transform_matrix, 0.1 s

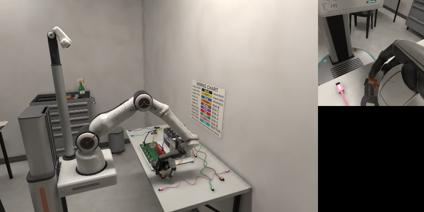R 466 -67 29, -36 -33 -87, -66 76 -2, 6, tips 25 46 156, 27 83 158, 9 64 89, -14 61 80, -31 59 73. Base. Camera 89 -1040 814, 33 90 -29, 94 -35 -1
matrix: -0.666 -0.655 -0.357 0.466 -0.564 0.755 -0.334 -0.067 0.488 -0.022 -0.872 0.029; gripper: 0.006; thumb: 0.025 0.046 0.156; index: 0.027 0.083 0.158; middle: 0.009 0.064 0.089; ring: -0.014 0.061 0.080; little: -0.031 0.059 0.073
base: 0.000 0.000 0.000

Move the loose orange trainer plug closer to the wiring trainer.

matrix: -0.670 -0.655 -0.350 0.466 -0.565 0.755 -0.332 -0.067 0.482 -0.025 -0.876 0.012; gripper: 0.000; thumb: 0.027 0.065 0.147; index: 0.029 0.067 0.148; ring: -0.015 0.061 0.080; little: -0.030 0.059 0.073
